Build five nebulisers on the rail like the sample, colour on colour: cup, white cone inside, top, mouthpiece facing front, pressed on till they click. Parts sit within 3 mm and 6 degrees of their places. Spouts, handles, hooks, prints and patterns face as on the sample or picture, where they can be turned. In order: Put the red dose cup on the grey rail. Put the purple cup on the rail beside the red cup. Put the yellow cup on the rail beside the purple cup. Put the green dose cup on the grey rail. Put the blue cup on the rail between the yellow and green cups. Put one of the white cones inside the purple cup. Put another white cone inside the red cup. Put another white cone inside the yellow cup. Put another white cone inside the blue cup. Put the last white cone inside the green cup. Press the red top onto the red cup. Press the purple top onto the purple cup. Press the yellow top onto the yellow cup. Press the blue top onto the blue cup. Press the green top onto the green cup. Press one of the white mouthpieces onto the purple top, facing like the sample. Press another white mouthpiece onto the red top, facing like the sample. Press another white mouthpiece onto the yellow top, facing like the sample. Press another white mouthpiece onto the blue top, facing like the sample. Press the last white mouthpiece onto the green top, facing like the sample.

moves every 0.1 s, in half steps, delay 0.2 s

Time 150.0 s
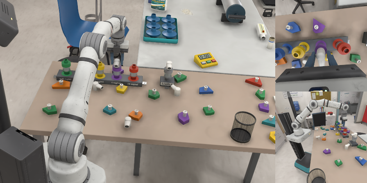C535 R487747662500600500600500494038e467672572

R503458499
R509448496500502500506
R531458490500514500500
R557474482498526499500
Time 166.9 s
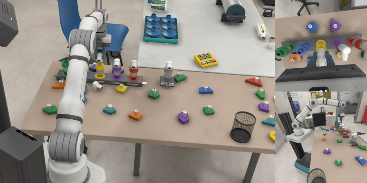C535 R465741663500600501600500494029e457668571

R500520500
R500522500
R500524500
R500526500
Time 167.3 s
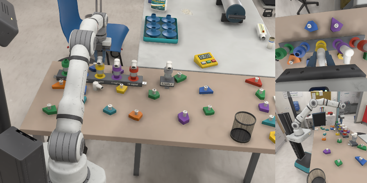C535 R465746664500600501600500494029e457669572

R500534500
hold
R500536500
hold
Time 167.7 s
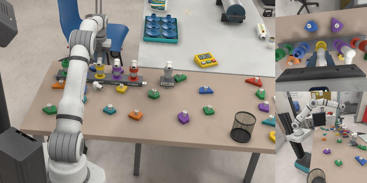C535 R465747663500600502600500494029e457669572

hold
R500518500
R500504500495500501510
R500500500
hold
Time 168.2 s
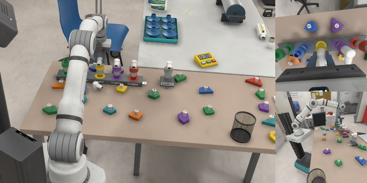C535 R465747664500600502600500494029e457669572

hold
hold
hold
hold
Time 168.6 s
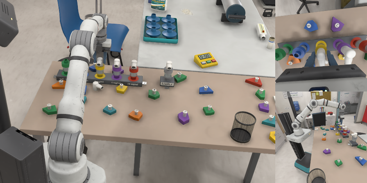C535 R465747664500600500600500494039e457670572

hold
R501486498
R501470498
R500450493
R497440482503498499506
